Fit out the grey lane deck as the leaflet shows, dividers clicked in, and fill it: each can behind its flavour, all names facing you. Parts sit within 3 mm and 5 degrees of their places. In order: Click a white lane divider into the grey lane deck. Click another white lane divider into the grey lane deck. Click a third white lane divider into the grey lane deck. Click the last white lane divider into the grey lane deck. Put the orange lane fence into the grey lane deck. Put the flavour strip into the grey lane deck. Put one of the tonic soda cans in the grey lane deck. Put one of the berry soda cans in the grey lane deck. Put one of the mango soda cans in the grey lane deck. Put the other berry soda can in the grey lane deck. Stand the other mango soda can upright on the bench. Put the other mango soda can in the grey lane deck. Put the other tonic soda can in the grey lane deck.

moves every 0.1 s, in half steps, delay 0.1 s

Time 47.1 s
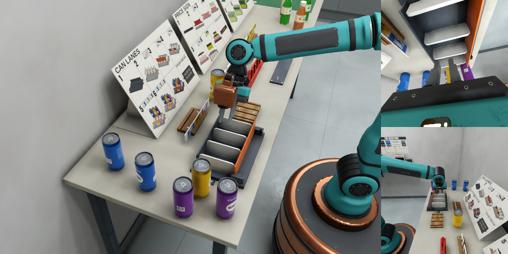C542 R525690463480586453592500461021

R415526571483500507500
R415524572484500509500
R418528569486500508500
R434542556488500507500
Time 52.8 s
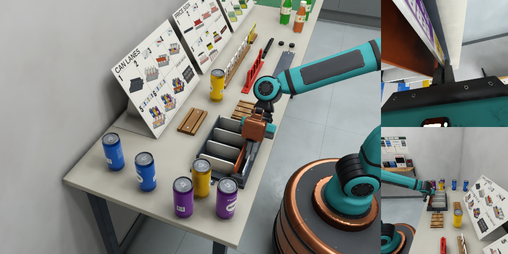C542 R547708437474576440592500461003

hold
hold
R502498499
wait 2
R502498499500500500510
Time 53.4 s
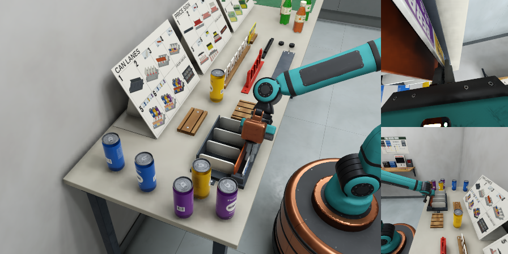C542 R547709437474576440592500461003

R500498500500500500509
hold
hold
hold
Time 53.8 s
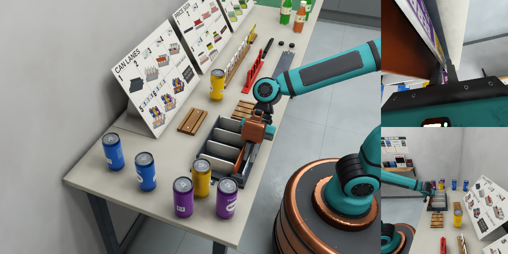C542 R546709437475576440592500461012

hold
R503494501
R503486501
R502472499
R502454499
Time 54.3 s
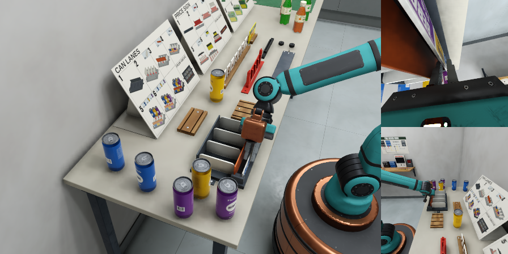C542 R547708437475576440592500461012

R502434499
R503418501
R503426501
R502456499
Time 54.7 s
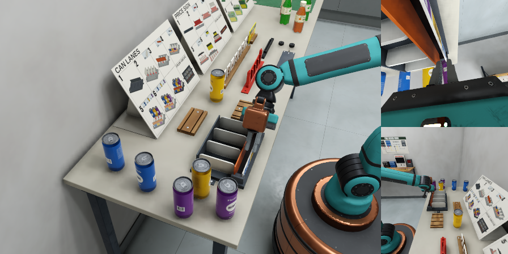C542 R547696437474576440592500461012

hold
hold
hold
hold
R496476500498510501540
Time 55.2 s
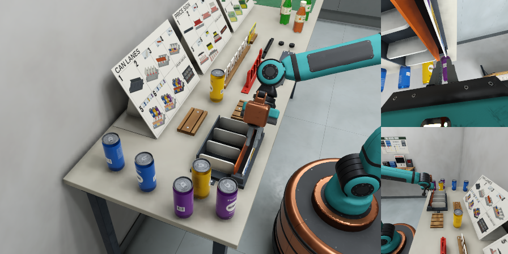C542 R547693437475576440592500461012

R486456497498520501540
R473446492498532501540
R460452486498540501528
R450462484497544504500
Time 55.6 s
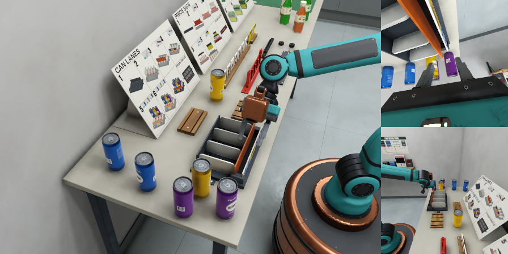C542 R544687437468575442587500451053

R447470485498544504500
R446478486498544504500
R446482484497544503500
R446486483499546504500
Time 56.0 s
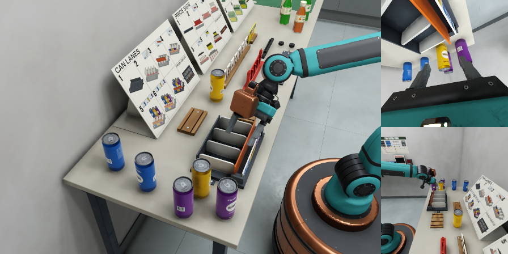C542 R534681434452574453570500429072

R445488485499546504500
R446490485499544504500
R445492487498544503500
R445494485499544502500
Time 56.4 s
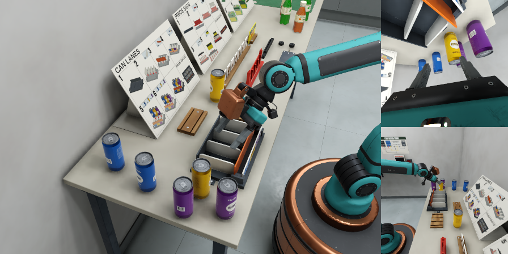C542 R523679431439573468547500411072

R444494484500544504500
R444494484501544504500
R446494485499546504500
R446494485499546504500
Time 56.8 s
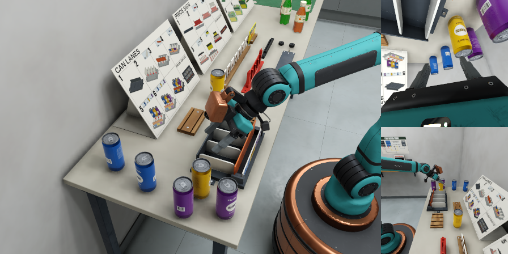C542 R512679428432572487520500402072

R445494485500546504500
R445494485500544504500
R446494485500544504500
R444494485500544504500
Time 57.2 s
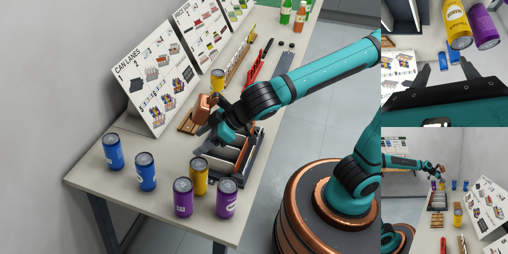C542 R502678425430571507490500400072

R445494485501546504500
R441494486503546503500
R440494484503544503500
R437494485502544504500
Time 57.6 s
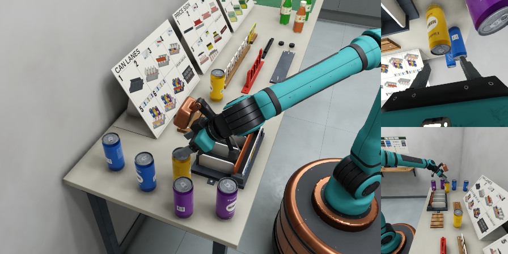C542 R491677422433569527462500408072

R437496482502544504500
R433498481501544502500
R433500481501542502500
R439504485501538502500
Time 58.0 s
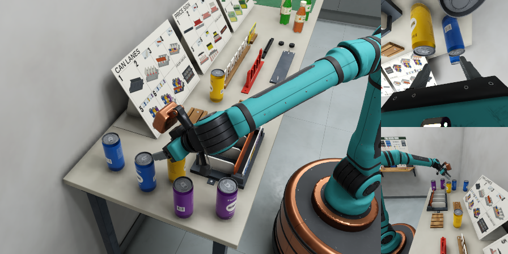C542 R478677419443568546437500422072

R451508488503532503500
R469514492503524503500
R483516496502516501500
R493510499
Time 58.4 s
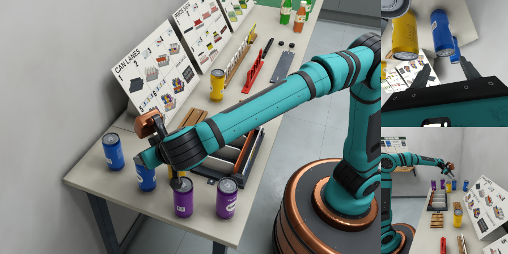C542 R468679416454567558422500438072

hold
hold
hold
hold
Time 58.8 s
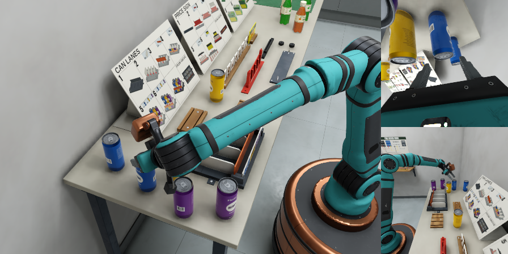C542 R467681415456567560420500440072

hold
R503496502
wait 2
R497518510
R492538517
R487552520
R487550520
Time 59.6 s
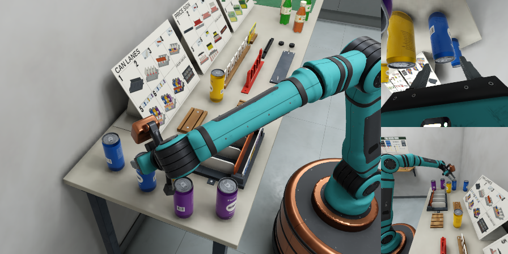C542 R466685417456567560420500440072

R491540518
R495528514500500500500
R498514509
hold
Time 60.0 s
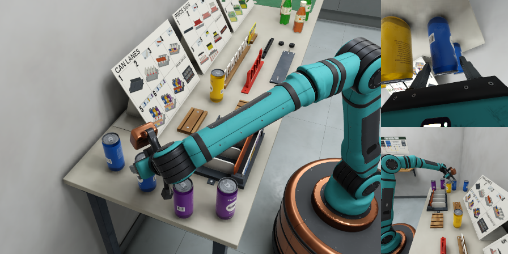C542 R464693420456567560420500441072

hold
hold
R502496501500500500460
R502496501500500500460
R502498501500500500460
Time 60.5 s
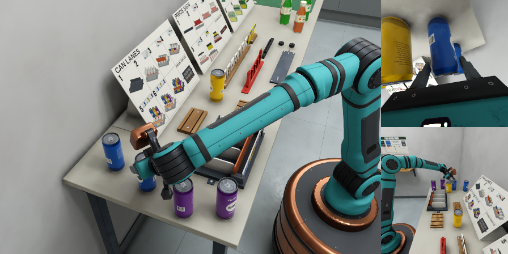C542 R464693420456567560420500441060

R502498501500500500490
R502498501500500500490
R502498501500500500490
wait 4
R502470501
R502442501499498502500
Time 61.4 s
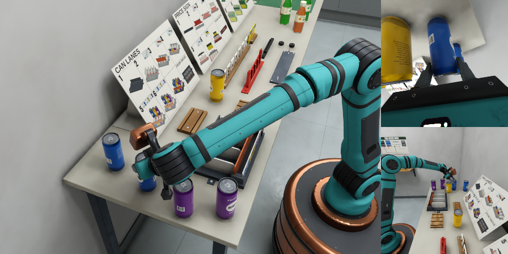C542 R464693420456567560420501441057

R506418505499488502500
R512414507499476502500
R521428509500466500500
R526446512500458500500
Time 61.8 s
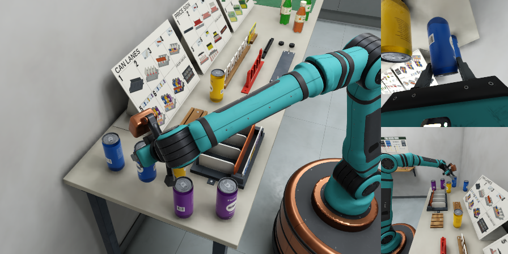C542 R465680421450567555426500433057

R531464514500456500500
R533472516500456503500
R535478516498456501500
R536482517500456500500
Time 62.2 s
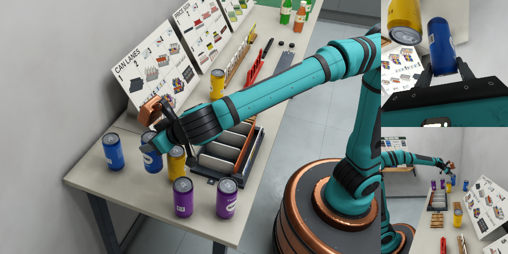C542 R470673423437567539447500415057

R535484517500456500500
R537486518500456500500
R539488517500456500500
R539488517500456500500
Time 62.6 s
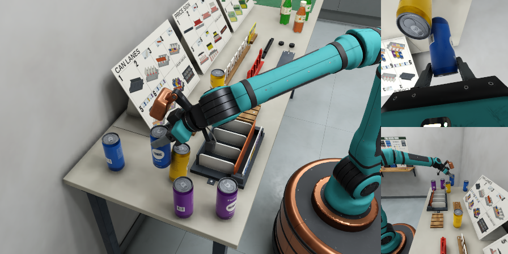C542 R476671425428567520474500403057

R537490516500456500500
R537492518500456500500
R540494519500456500500
R540494518500456500500
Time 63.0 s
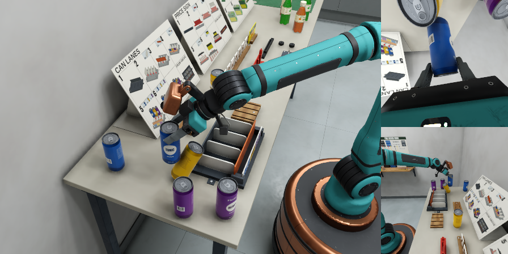C542 R483670428426567498503500400057

R541494519500456500500
R540494517500456500500
R541494519500456500500
R543494518500454500500
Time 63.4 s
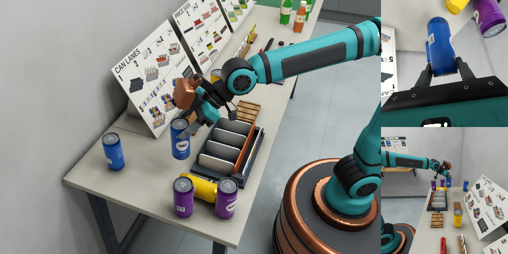C542 R491670431429567477531500405057

R544496518500454500500
R545494518500454500500
R547494519500456500500
R546494520498456499500
